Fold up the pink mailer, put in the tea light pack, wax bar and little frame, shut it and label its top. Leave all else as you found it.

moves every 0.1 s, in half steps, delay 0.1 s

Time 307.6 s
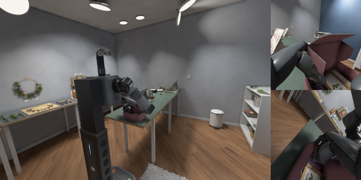C512 R465642585509597521419495559024t517529624i526578624m506560625r486560621e528597481 L482622616559568456423530443096t517514621i529398625m506404625r483406621e363563592

R503514486504498500500t500504500m500495500r501494500 L494506511482494504500
R491508473513494500500t500504500m500495500r500495500 L491510520462484505500t500497501
R477512459520490503500t500504500m500496500 L488512521453480506500i500499500
R469522450528490506500t502505500 L484510520453480506500t499500500i500501500
R469536450532490505500t503505500 L484510520454480504500i500502500
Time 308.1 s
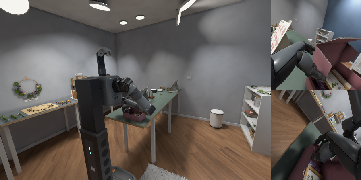C512 R462642581506595530417488554015t514534624i526578625m506552625r487552621e528598474 L478623620561560448428514433094t517508623i529396624m506399624r483399621e362563591

R478552462532492505500t504505501 L485510522454480504500i500503500
R491572484531496507500 L487514525454480504500
R508580507527498508500t506504501 L493514536456482505500t501500500e498508495
R516550521517500506500t505510497i499491499m500496498r500505500 L510508548464486504500t501499500
R521530518508500503500t507524489i498481496m500491495 L528500553475490504500
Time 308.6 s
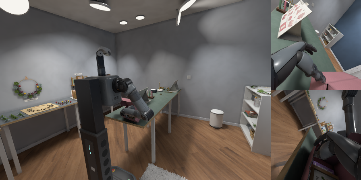C512 R456651575499581558415468543010t512540624i526579625m506553625r487552621e523601459 L473625627569537438441480422093t516508623i528400624m506399624r483399621e362564591

R520524509t510535480i498473494m500487493 L542496547485494505500
R517522506t511534480i498474493 L554496539490498509500
Rt511530482i499481495 L562502512486502516500
Rm500483491r500499500 L563508485479502522500
Rt511526484 L562510465476502525500
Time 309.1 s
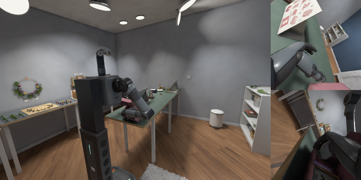C512 R458653578498579561415466541000t511550619i525564622m506557627r487556621e524600461 L484623637570530435446462425092t517507623i528400624m506399624r483399621e377564596

L551510461479504522500e534478512
L522510463493506514500e499488504
Rt511526485 L495512468504508508500e470494500
L481516470506508507500e459500496
L482516472504508506500e462504494
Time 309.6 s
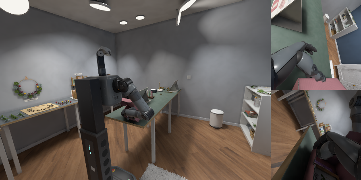C512 R458653578498579561415466541000t511551619i525563622m506557627r487555621e524601461 L492626627561533428450446433092t517507623i528400624m506399624r483399621e386557599

L487522472499506508500
L490526475497506509500
L489528477494506511500
L490532475491506512500
L491532478491506512500
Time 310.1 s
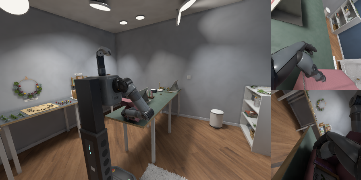C512 R458653578498579561415466541000t511551619i525562622m506557627r487555621e524600461 L487631620554536424450442436092t517507623i528400624m506399624r483399621e383556599

L492530482492506510500
hold
L500512494t497500500
Lt495500500
Lt494499500
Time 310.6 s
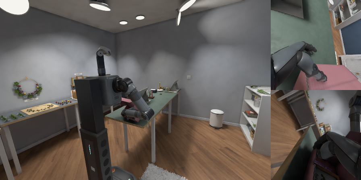C512 R458653578498579561415466541000t511551619i525562622m506557627r487555621e524600461 L484635617549535421452435441092t521508623i528400624m506399624r483399621e385558599

L503504499502500501500t493499500
L502492511
L500480530502500501500t493499499
L490476545t497500499
L479478552t501500500
L463482559t503501500e483500500
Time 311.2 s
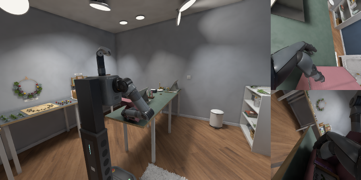C512 R458653578498579561415466541000t511551619i525562622m506557627r487555621e524600461 L483631623549536421452435441091t514507623i528400624m506399624r483399621e385557599

R508512503499502502500 L452484566t503501501
R512506509493502506500 L446486565
R515500512490502509500 L440490559
R517498513490502509500 L436494553
R517496513490502509500 L430498547499500502500
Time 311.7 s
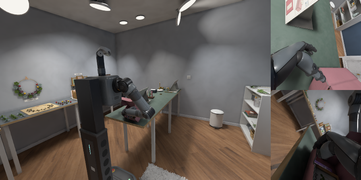C512 R459653579495581558416465542000t511552619i525562622m506557627r487555621e526599464 L470626640549536421452436441092t517508623i528400624m506399624r483399621e383556599

R517496513490502511500 L426500539
R519496513491502512500 L436498530
R519496513492502510500 L465500515
R517496513490502509500 L491500501
R517498513490500509500
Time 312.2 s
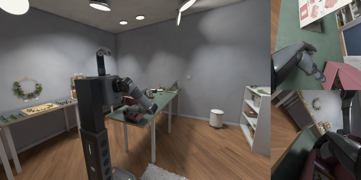C512 R462650582489586550420462546000t511552619i525561622m506557627r487555621e534593471 L453626650549536421452435441092t517508623i528400624m506399624r483399621e380557599

R517498513492500510500t510525485
R517498513492500510500
R515500512492500510500
R514500514492500510500
R516500514493500506500t509523486i499492497m500483491r500499500
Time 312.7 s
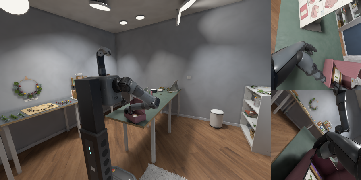C512 R466649585481589542424460550000t512552619i525561622m506557627r487555621e541584480 L453626650549536421452435441092t517508623i528400624m506399624r483399621e381557599

R510500508497500503500t509525485i499490497m500482491
hold
Ri499490496
Rt509526484
hold
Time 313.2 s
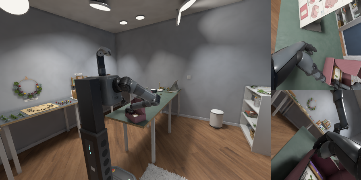C512 R467649587478590539425459553000t513552619i525561623m506557627r487555621e543580484 L453626650549536421452435441092t517508623i528400624m506399624r483399621e381557599

hold
hold
L500498494
hold
hold
hold
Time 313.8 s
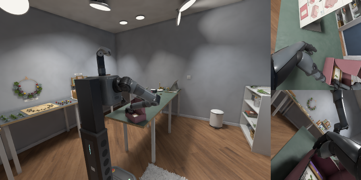C512 R467649587478589539425459553000t513552619i525561622m506557627r487555621e543580484 L453626650549536421452435441092t517508623i528400624m506399624r483399621e380557599

R500504496503488497500
R496502492505480493500
R496500494507476494500
R498502493506474496500
R502498494503474497500
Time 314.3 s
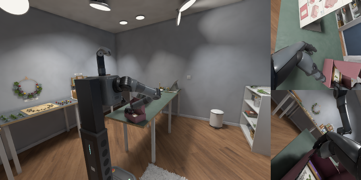C512 R466648585476589539418460542000t513552619i525561622m506557627r487555621e547569494 L453626650549536421452435441092t517508623i528400624m506399624r483399621e380557599

R503496492500474500500
R503492492497476503500
R508488496494478504500
R512482502491482507500
R512476507486486508500
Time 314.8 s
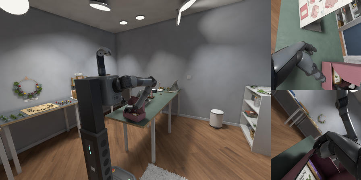C512 R466646583466589530412458524000t513552619i525561622m506557627r487555621e541545517 L453626650549536421452435441092t517508623i528400624m506399624r483399621e380557599

R514470514484492509500
R515468516483496511500e469482533
R515470516483498513500e474496525 Le512504502
R519472518483500513500e477500523 L503498492
R518472521483500513500e474502525
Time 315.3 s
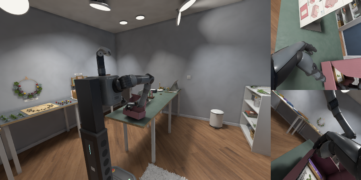C512 R469637586455588514416453527000t513552619i525561622m506557627r487555621e536538524 L453626650549536421452435441092t517508623i528400624m506399624r483399621e381557599

R518474521481500512500e474506525
R517476523481500512500e475512523
R519478524483500513500e475518521
R521478525483500513500e471522526
R523478525483500513500e470522523
